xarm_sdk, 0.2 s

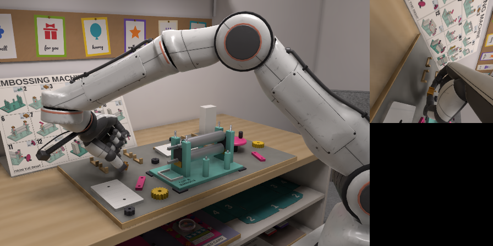R 637 208 39, -22 -61 -76, 94 -33 0, 8, tips 24 45 154, 25 85 156, 9 63 94, -15 59 83, -31 58 76. Base. Camera -160 634 415, 75 -61 -27, -63 -78 2
arm.set_servo_cartesian([636.8, 208.1, 39.0, -179.7, 40.2, 70.9])
arm.set_gripper_position(51)
arm.move_thumb(24.5, 44.8, 154.2)
arm.move_index(25.2, 85.5, 156.4)
arm.move_middle(9.1, 63.0, 93.9)
arm.move_ring(-14.5, 59.3, 83.3)
arm.move_little(-30.8, 58.0, 75.8)
base.move(0.0, 0.0, 0.0)

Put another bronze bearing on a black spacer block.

arm.set_servo_cartesian([641.1, 217.3, 46.1, -179.4, 31.7, 78.6])
arm.set_gripper_position(0)
arm.move_thumb(24.5, 49.8, 153.2)
arm.move_index(26.2, 80.5, 154.4)
arm.move_middle(9.2, 63.0, 90.9)
arm.move_ring(-14.5, 60.3, 81.3)
arm.move_little(-30.9, 59.0, 73.8)
base.move(0.0, 0.2, 0.0)
